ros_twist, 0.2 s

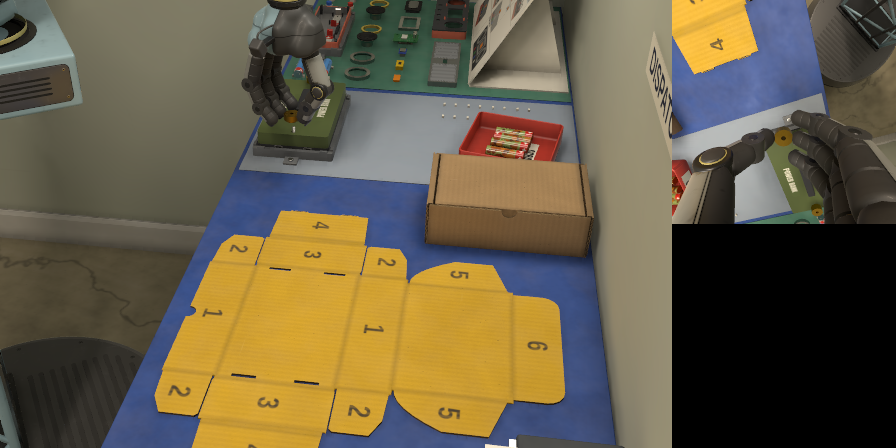R 495 -114 932, 0 -1 -100, -59 81 -1, 22, tips 0 -25 176, 30 18 177, 0 21 179, -30 18 177. Base. Camera 18 -1348 1610, 34 75 -57, 91 -41 0

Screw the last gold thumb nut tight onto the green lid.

twist: {linear: {x: 0.025, y: 0.059, z: 0.001}, angular: {x: -0.01, y: 0.00, z: 1.99}}
gripper: {position: 0.007}
thumb: {thumb_x: 0.000, thumb_y: 0.033, thumb_z: -0.010}
index: {index_x: 0.000, index_y: -0.015, index_z: -0.003}
middle: {middle_x: 0.000, middle_y: -0.018, middle_z: -0.004}
ring: {ring_x: 0.000, ring_y: -0.015, ring_z: -0.003}
cmd_vel: {linear: {x: 0.000, y: 0.000}, angular: {z: 0.00}}
